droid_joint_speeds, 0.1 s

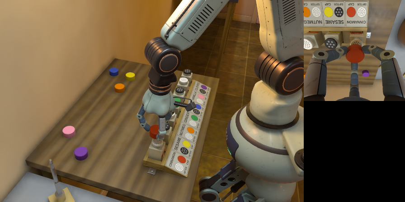R joints -21 10 126 -5 38 -20, 343 129 982, 1 -1 -100, 71 71 0, 35, tips 0 -24 146, 23 13 146, -23 13 146. Torso joints 289. Base. Camera 351 750 1570, 1 -79 -61, -100 -5 4

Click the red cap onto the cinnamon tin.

[0.00, 0.00, 0.00, 0.00, 0.00, 0.00, 0.86, 0.000, 0.000, 0.000, 0.000, 0.000, 0.000, 0.000, 0.000, 0.000, 0.000, 0.000, 0.000, 0.00]
